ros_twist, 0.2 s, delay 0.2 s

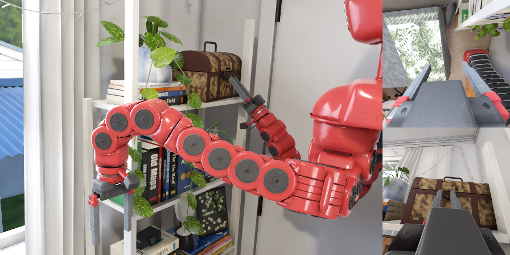R 585 -51 1567, 69 12 71, 16 -99 0, 20. L 489 561 1234, 0 0 -100, 0 -100 0, 80. Camera -123 1009 1657, 63 -74 -21, -75 -66 4

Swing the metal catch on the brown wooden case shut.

right_twist: {linear: {x: 0.023, y: 0.009, z: 0.049}, angular: {x: 0.00, y: 0.00, z: 0.00}}
right_gripper: {position: 0.020}
left_twist: {linear: {x: 0.000, y: 0.000, z: 0.000}, angular: {x: 0.00, y: 0.00, z: 0.00}}
left_gripper: {position: 0.080}
